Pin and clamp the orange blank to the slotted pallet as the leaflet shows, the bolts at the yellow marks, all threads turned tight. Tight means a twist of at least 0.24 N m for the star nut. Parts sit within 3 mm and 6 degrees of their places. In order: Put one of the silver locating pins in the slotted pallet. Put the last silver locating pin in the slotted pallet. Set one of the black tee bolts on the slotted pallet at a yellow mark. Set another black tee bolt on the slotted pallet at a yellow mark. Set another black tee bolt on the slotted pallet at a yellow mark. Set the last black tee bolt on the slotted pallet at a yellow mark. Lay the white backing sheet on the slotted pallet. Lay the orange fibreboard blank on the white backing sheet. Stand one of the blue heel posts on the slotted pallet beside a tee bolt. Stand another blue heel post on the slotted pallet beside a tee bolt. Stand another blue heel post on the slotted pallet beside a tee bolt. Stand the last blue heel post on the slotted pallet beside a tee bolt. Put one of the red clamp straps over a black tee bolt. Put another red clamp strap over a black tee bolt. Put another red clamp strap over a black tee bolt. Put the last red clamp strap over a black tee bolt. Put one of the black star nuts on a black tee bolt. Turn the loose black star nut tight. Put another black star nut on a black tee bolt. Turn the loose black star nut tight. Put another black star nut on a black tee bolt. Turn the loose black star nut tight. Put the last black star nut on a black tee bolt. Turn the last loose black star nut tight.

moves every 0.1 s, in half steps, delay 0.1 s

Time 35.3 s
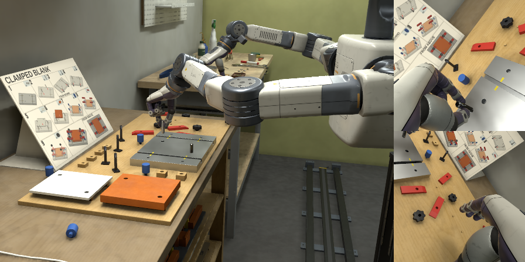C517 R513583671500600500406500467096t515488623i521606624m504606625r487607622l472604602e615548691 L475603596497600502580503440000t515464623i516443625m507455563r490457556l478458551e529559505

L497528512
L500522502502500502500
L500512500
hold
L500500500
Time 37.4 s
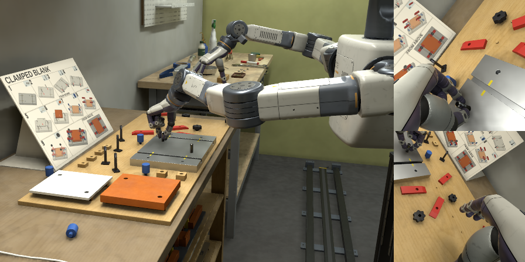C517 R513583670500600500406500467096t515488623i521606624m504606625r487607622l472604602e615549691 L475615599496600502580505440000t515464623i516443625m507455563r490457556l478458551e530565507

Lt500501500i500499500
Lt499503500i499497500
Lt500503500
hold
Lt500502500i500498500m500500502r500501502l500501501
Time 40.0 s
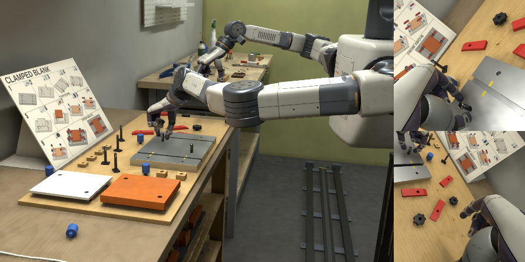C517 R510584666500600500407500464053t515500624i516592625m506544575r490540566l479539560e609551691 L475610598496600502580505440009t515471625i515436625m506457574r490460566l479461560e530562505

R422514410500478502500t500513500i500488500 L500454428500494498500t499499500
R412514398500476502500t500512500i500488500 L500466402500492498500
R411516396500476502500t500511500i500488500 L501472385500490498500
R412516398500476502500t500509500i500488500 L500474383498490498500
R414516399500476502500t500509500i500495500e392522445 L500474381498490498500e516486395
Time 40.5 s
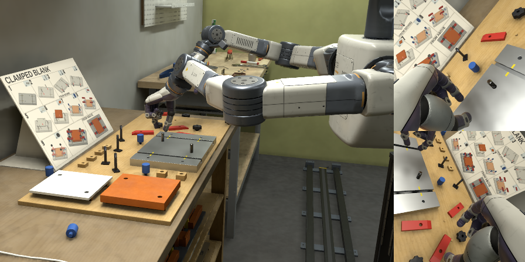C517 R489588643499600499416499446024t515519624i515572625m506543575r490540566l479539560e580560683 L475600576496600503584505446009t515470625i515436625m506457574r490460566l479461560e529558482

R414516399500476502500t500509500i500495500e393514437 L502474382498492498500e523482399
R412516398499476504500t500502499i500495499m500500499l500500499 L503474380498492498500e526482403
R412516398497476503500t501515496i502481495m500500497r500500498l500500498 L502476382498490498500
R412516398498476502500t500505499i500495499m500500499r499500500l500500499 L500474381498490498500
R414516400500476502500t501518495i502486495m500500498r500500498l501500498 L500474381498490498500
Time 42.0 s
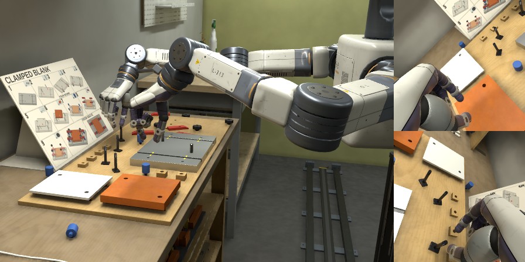C517 R441603588498600495449495414010t515528625i516564625m506543574r490540566l479539560e531559620 L475583500499600500594501465009t515470625i515436625m506457574r490460566l479461560e554552432

hold
hold
R498508500
R498518500
R498532500
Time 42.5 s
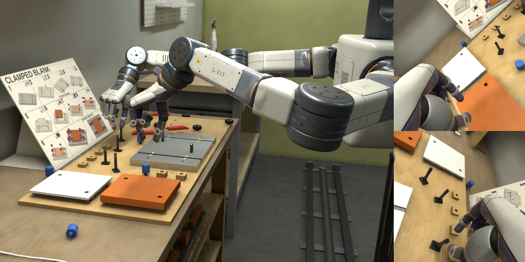C517 R441604588498600495449495414010t515528625i516564625m506543574r490540566l479539560e531560620 L475583500499600500594501465009t515470625i515436625m506457574r490460566l479461560e554552432

R498542500
R498548498
R499546496
R498536498
R498524500
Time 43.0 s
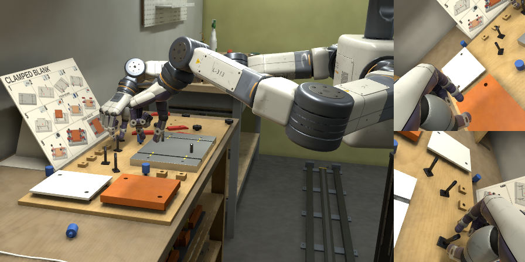C517 R440614587498600495449495414010t515528625i516564625m506543574r490540566l479539560e531563615 L475584500499600500594500465009t515470625i515436625m506457574r490460566l479461560e554552432

R498512500
R500504500
hold
hold
hold
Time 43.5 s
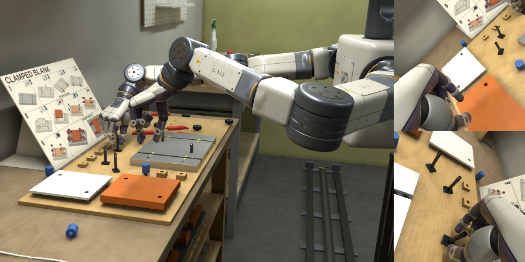C517 R440617587498600495449495414010t515528625i516564625m506543574r490540566l479539560e531563614 L475583500499600500594501465009t515470625i515436625m506457574r490460566l479461560e554552432

Rt500507500i500497501
hold
Ri500496500
Rt500503499i500497499
Rt501506498i501493498m500500498r500500498l500500498
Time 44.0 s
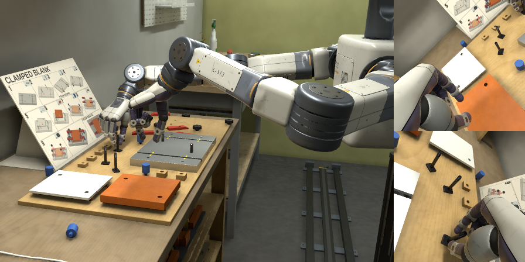C517 R440617587498600495449495414002t515535625i516560625m506543574r490540566l479539560e531563614 L475584500499600500594500465009t515470625i515436625m506457574r490460566l479461560e554552432

Rt500505500i500496500m499500500r500500501l499500500
Rt500503501m500500501r500500501l500500501
Rt500499500i500501500m500500501r500500501l500500501
Rt501504498i501496498m500500498r500501498l501500498
Rt501505497m500500497r500500497 L500500500
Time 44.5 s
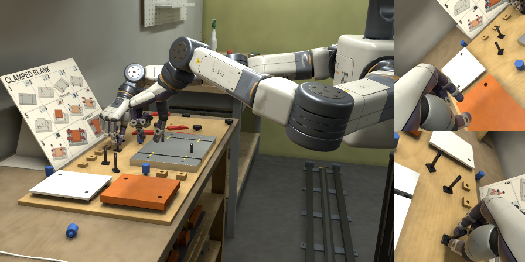C517 R440617587498600495449495414000t515537625i516558625m506543575r490540566l479539560e531563614 L475583500499600500594501465009t515470625i515436625m506457574r490460566l479461560e554552432

Rt501507498i501493498m500500497r500500497
Rm500500497r500500497l501500497
Rm500500497r500500497
Rm500500497r500500497
Rm500500497r500500497l500500498
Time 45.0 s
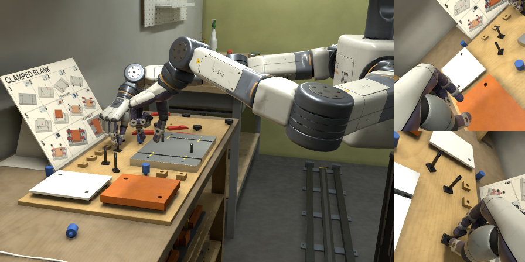C517 R440617587498600495449495414000t515538624i516556625m506544569r490540561l479539555e531563614 L475583500499600500594500465009t515470625i515436625m506457574r490460566l479461560e554552432

hold
R500494500m500500497r500501498l500501498
R500484500
R503470497
R508456492500496500500m500501498r499501499l500501499
R519454478500490500500
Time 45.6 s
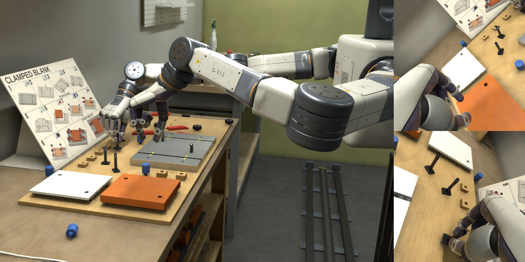C517 R441612586498600495450495414000t515538624i516556625m506544565r490541558l479540553e532563618 L475583500499600500594500465009t515470625i515436625m506457574r490460566l479461560e554552432

R534460459500482500500e506502536
R543476444498478500500e506508530
R548486441498476500500
R542498450498478500500
R528510465498484500500
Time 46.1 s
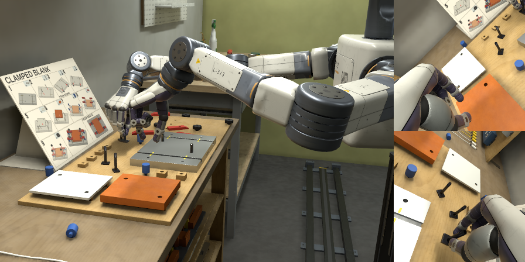C517 R450605575498600495464494407000t515538624i516556625m506545564r490541558l478541552e533565625 L475584500499600500594500465009t515470625i515436625m506457574r490460566l479461560e554552432

R515520481498492498500
R506526493
R502522498
hold
hold
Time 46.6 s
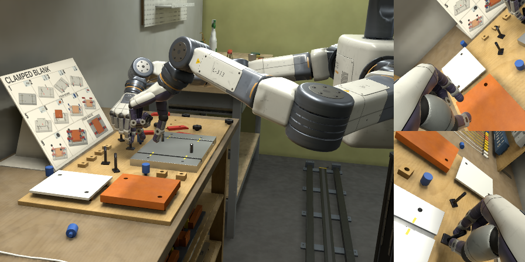C517 R453610571500600494469494405000t515538624i516556625m506545564r490541558l478541552e534568624 L475584500499600500594500465009t515470625i515436625m506457574r490460566l479461560e554552432

hold
R502510500
R504520499500498500500
R508522500
R511514498
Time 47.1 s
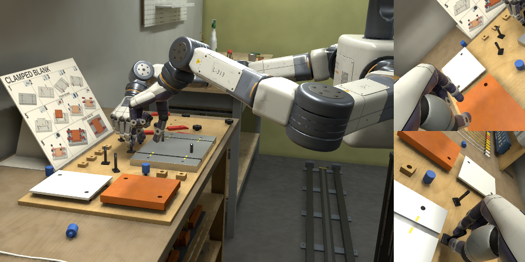C517 R453613571500600494470494405000t515538624i516556625m506545564r490541558l478541552e534570625 L475583500499600500594500465009t515470625i515436625m506457574r490460566l479461560e554552432

R511508498
R509504498
R509502498
R509502498
R506500499
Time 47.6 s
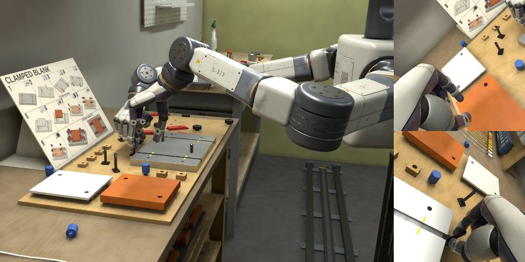C517 R456614571499600494470494405000t515538624i516556625m506545564r490541558l478541552e535572627 L475583500499600500594500465009t515470625i515436625m506457574r490460566l479461560e554552432

hold
hold
hold
R504500499
R507500497
R509500498
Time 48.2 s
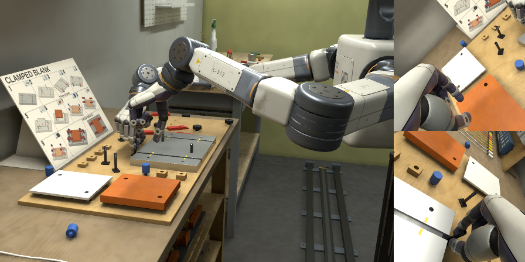C517 R457614571500600494470494405000t515538624i516556625m506545564r490541558l478541552e536572629 L475584500499600500594500465009t515470625i515436625m506457574r490460566l479461560e554552432

R509500498t501505498i501496499
Rt500502500i500499500
Rt500499500i500501500
Rt500496500i500503500
Rt500496500i499504500
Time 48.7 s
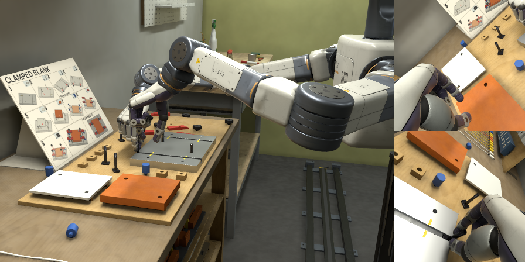C517 R458614570499600494470494405000t515537624i516558625m506545564r490541558l478541552e536573630 L475583500499600500594500465009t515470625i515436625m506457574r490460566l479461560e554552432

hold
Rt500496500m500500502r500500502l500499502
Ri500502500m500497504l501498503
Rm500498505r500499506l500498505
Ri500501500m500500503
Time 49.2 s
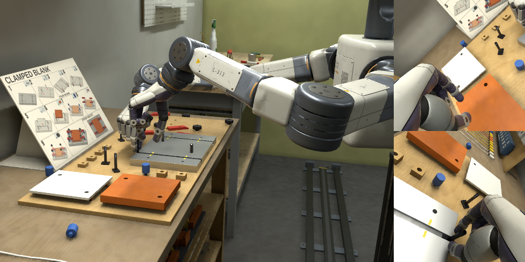C517 R458614570500600494470494405006t515531624i516562625m506543568r490541561l479539555e536573630 L475583500499600500594500465009t515470625i515436625m506457574r490460566l479461560e554552432

Rm500500502r500499505l500500503
Rm500500502r500500502l501500502
Rm500500502r500500502l501500502
Rm500500502
Rm500500502
Rm500500502
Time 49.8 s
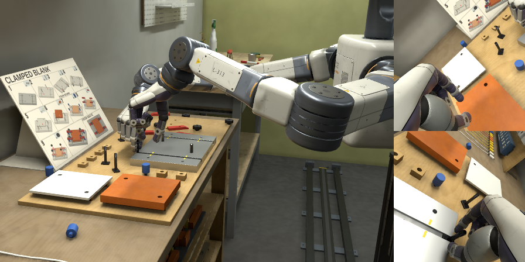C517 R458614570500600494470494405006t515531624i516562625m507543572r490540566l479539559e536573630 L475583500499600500594500465009t515470625i515436625m506457574r490460566l479461560e554552432

R500492500m500500502
R500480500
R500464502m500501502
R500454502
R496458509
R487478520
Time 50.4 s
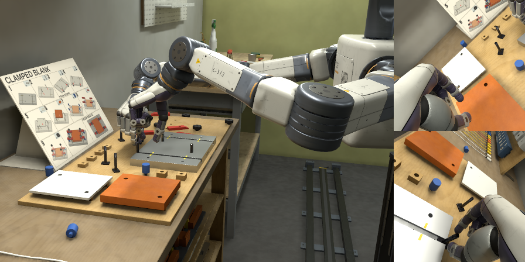C517 R458607570499600494470494405007t515531624i516562625m507544574r490540566l479539559e535569630 L475583500499600500594500465009t515470625i515436625m506457574r490460566l479461560e554552432

R484504523
R488526516
R494540507
R500546502e504516499
R506538499e506514508
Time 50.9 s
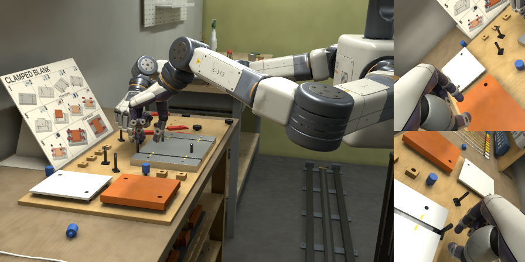C517 R455611574500600494470494405007t515531624i516562625m507544575r490540566l479539559e535571629 L475584500499600500594500465009t515470625i515436625m506457574r490460566l479461560e554552432

R519526498
R534512493
R552504489
R554502488
R545502492
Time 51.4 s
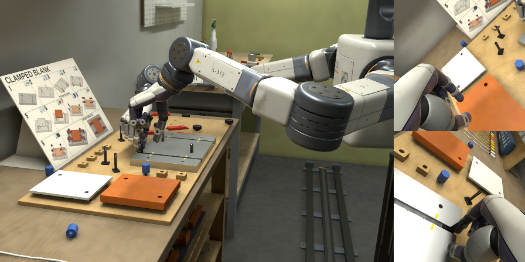C517 R464615572499600494470494405007t515531624i516562625m507544575r490540566l479539559e540575638 L475583500499600500594501465009t515470625i515436625m506457574r490460566l479461560e554552432

R526498496
R504490499t500499501
R494472501
R494452501
R498446500
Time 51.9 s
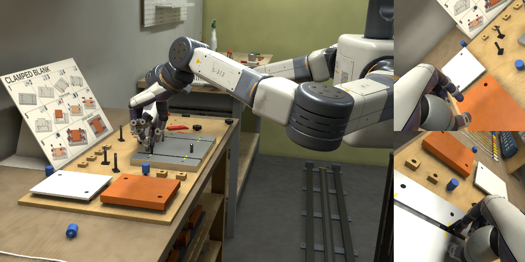C517 R467612572499600494470494405008t515530625i516562625m507544575r490540566l479539559e540574640 L475584500500600500594500465009t515470625i515436625m506457574r490460566l479461560e554552432

R500454500
R500472500
R500490500
hold
hold
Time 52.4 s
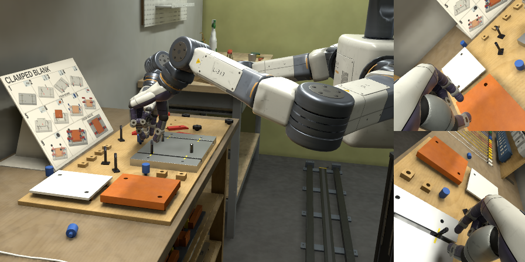C517 R467604572500600494470494405008t515530625i516562625m507544575r490540566l479539559e540571640 L475584500499600500594500465009t515470625i515436625m506457574r490460566l479461560e554552432

R500486500t500498499i499502500
R500474502500502500500e495482503
R494464507500508500500e498474510
R488466516500520500500i500501500e502478517
R476476534500540500500
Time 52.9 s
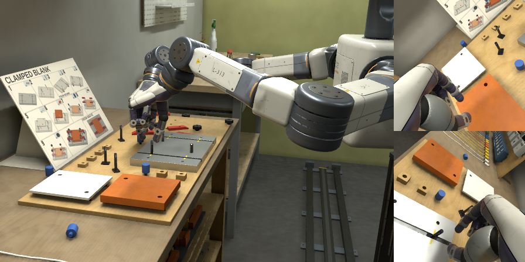C517 R465597574499600494461494408010t515529624i515564625m507544575r490540566l479539559e539567642 L475584500499600500594501465009t515470625i515436625m506457574r490460566l479461560e554552432

R466492552500560500500
R455500570502578500500
R450500577502590500500
R445500580500596500500
R443500581500600500500
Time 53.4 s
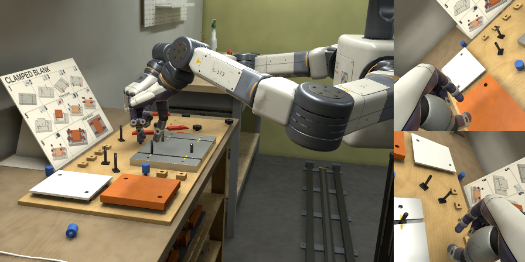C517 R453597592496600496409495458011t515529624i515564625m507544575r490540566l479539559e544565650 L475583500499600500594501465009t515470625i515436625m506457574r490460566l479461560e554552432

R442500583502600500500
R443500581502598500500
R449500572502588500500e477480464
R458502560502574500500e476480460
R469512544504554501500
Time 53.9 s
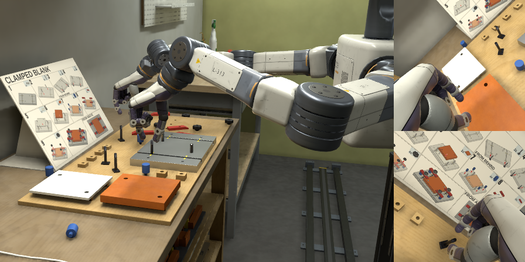C517 R441596610495600500404495526011t515529624i515564625m507544575r490540566l479539559e540560644 L475583500499600500594500465009t515470625i515436625m506457574r490460566l479461560e554552432

R481524529504536501500
R491532512502518500500
R497530503
R500522500
R500508500
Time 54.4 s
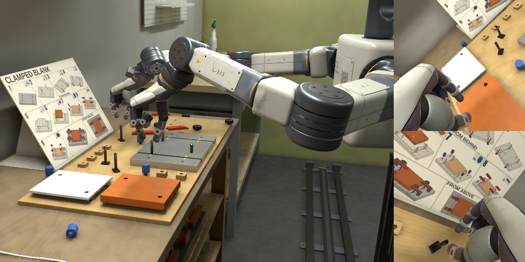C517 R439603614495600502409495542011t515529624i515564625m507544575r490540566l479539559e538563641 L475584500499600500594500465009t515470625i515436625m506457574r490460566l479461560e554552432

hold
hold
R500508500
R500518502
R500532502
R500542502
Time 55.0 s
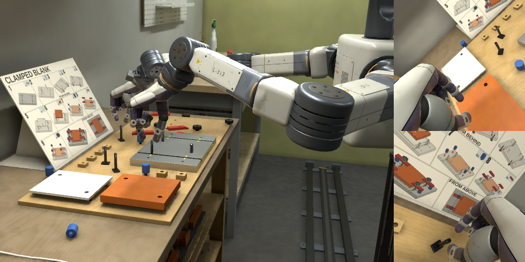C517 R439607614495600502409495542011t515529624i515564625m507544575r490540566l479539559e538564641 L475583500499600500594501465009t515470625i515436625m506457574r490460566l479461560e554552432

R500548502
R498544502
R498536500
R498524500
R500512500
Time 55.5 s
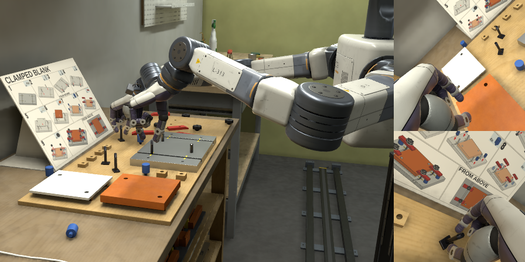C517 R438616614495600502409495542011t515529624i515564625m507544575r490540566l479539559e539569639 L475583500499600500594500465009t515470625i515436625m506457574r490460566l479461560e554552432

hold
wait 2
Rt500504500i500496500
hold
Ri500495500
Rt500503500i500496500
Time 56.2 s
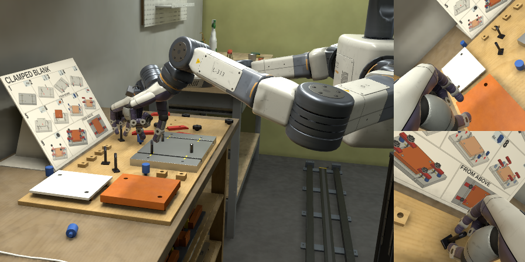C517 R439616614495600502409495542006t515532624i515561625m507544575r490540566l479539559e539569639 L475583500499600500594500465009t515470625i515436625m506457574r490460566l479461560e554552432

Rt500503500
hold
Ri500496499m500500499
Rt500505499i501493498m500500497r500500497l500501498
Rt500503500i501496500m499500500r501500500l500501500
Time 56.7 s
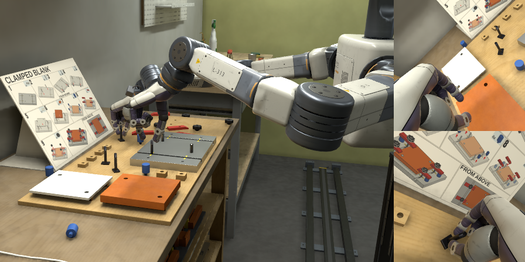C517 R439616614495600502409495542000t515535624i516556625m507544574r490540566l479539559e539569639 L475583500499600500594500465009t515470625i515436625m506457574r490460566l479461560e554552432

Rt500499500i500501500r500500501l500500501
Rt500503499i500497499m500499500r500500501l501500500
R500502500t501505498i501494497m500500497r500500497l500500497
Ri501495498r500500497l501500497
Rt501506498i501495498m500500497r500500497
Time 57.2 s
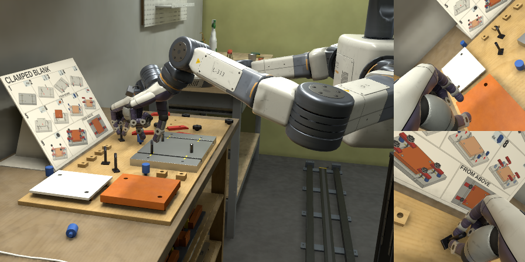C517 R439617614495600502409495542000t515536624i516555624m506544572r490540563l479539557e539569639 L475583500499600500594500465009t515470625i515436625m506457574r490460566l479461560e554552432

Rm500500497r500500497l501501498
Rt501505499m500500497l500500498
Rm500500497r500500497l500500498
R500498500m500500497r500501497l500500498
R500488500
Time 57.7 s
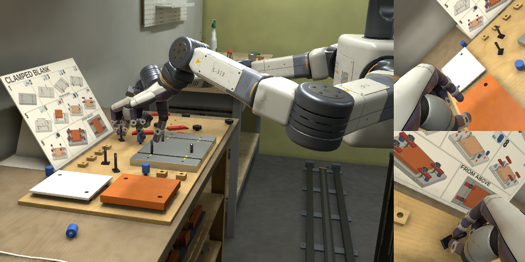C517 R439617614495600502409495542000t515536624i517555625m506544568r490540560l479540555e539569639 L475583500499600500594500465009t515470625i515436625m506457574r490460566l479461560e554552432

R500476500m500500497l500501498
R502456500500496500500e499472512
R510442500500490500500r499501499l500501499e503470523
R526446502500474500500
R543466501498456500500
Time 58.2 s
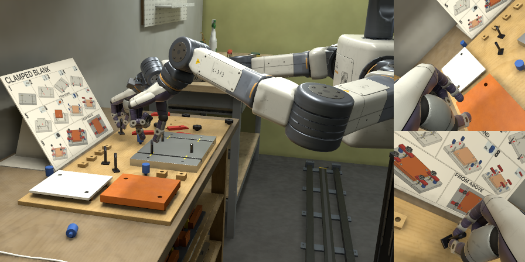C517 R440607614495600502407494537000t515536624i517555625m506544565r490542558l478541552e540564644 L475584500499600500594500465009t515470625i515436625m506457574r490460566l479461560e554552432

R563486504498436500500
R575496503498422500500
R575500503498422500500
R567500501498428500500
R549512499498446498500e535502537
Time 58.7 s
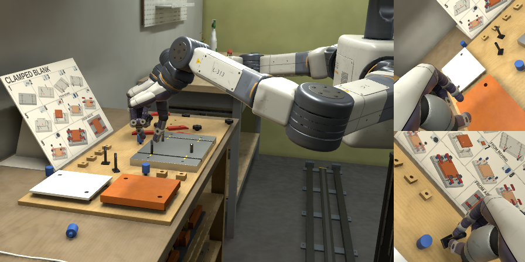C517 R456604614495600498402495480000t515536624i517555625m506544565r490542558l478541552e554567663 L475583500499600500594501465009t515470625i515436625m506457574r490460566l479461560e554552432

R533520499498464498500
R516528500498482498500
R506528499
R500518500
R500508500
